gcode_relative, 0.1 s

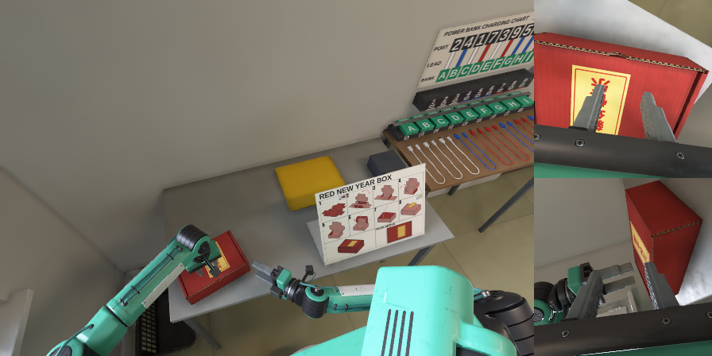R 461 129 936, 77 62 -16, -17 -4 -98, 50. L 527 289 919, 0 1 -100, -22 98 1, 43. Base. Camera 89 167 1872, 61 -15 -78, -31 -95 -5

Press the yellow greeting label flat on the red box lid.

T2 G91 G1 X-8.8 Y21.3 Z7.6 A0.0 B0.0 C0.0 S45.4
